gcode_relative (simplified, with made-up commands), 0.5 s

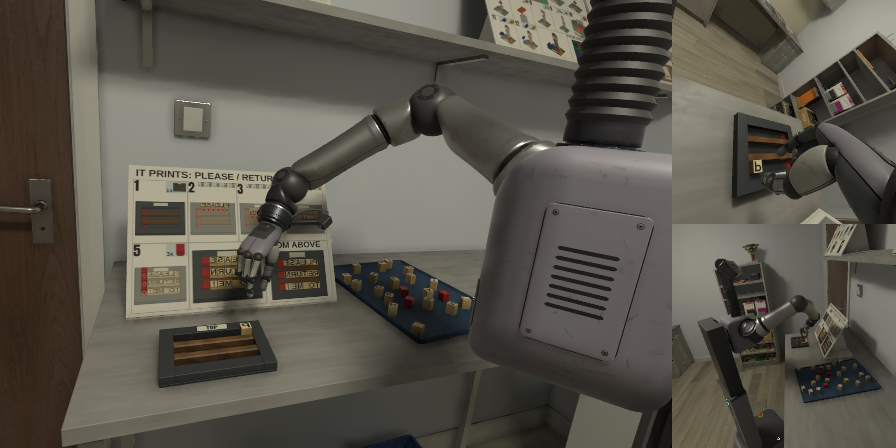R 497 -80 93, 2 5 -100, -12 99 5, 16, tips 12 20 105, 13 60 106, 5 37 62, -8 34 55. Base. Camera 74 439 379, 46 -86 -23, -86 -49 10

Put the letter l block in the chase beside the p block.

G91 G1 X-3.5 Y-54.6 Z9.0 A1.0 B-1.8 C-44.7 S16.3
